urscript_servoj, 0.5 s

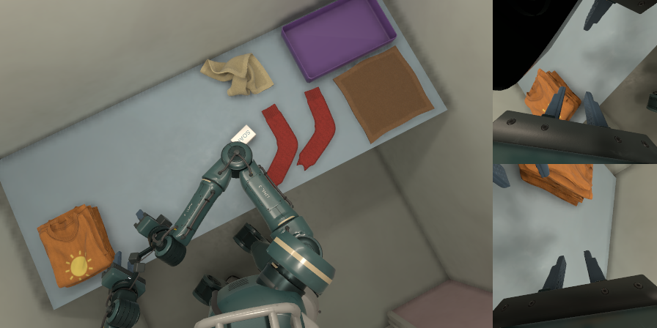R joints 76 21 -76 121 41 -105 -1, 454 -25 977, 65 2 -76, 76 -4 65, 35. L joints 78 48 -75 134 57 -82 -10, 425 107 975, 54 -23 -81, -83 1 -55, 36. Torso joints 359. Base. Camera 232 -220 2061, 8 -11 -99, -79 -62 0
servoj([1.3182, 0.3610, -1.3316, 2.1116, 0.7094, -1.8270, -0.0189]) # right
rq_move(173) # right
servoj([1.3633, 0.8426, -1.3091, 2.3458, 0.9998, -1.4379, -0.1792]) # left
rq_move(172) # left
set_torso([0.359])
set_base([0.000, 0.000, 0.0000])

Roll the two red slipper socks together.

servoj([1.3295, 0.5532, -1.1879, 1.9507, 1.0163, -1.7671, -0.2492]) # right
servoj([1.4318, 0.4842, -1.3062, 2.1321, 1.2109, -1.6846, 0.1329]) # left
set_base([0.000, 0.000, -0.0002])
